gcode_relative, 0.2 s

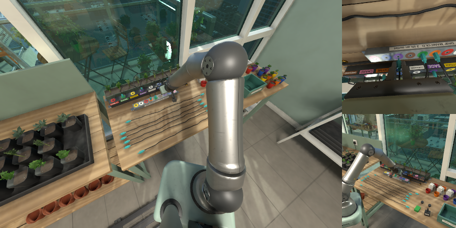R 585 327 66, 44 36 -82, -63 78 0, 13. Base. Head 11 56. Camera 2 164 667, 55 11 -83, 20 -98 0

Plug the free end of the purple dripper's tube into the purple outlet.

G91 G1 X1.0 Y-0.7 Z-4.3 A0.0 B0.0 C0.0 S0.0
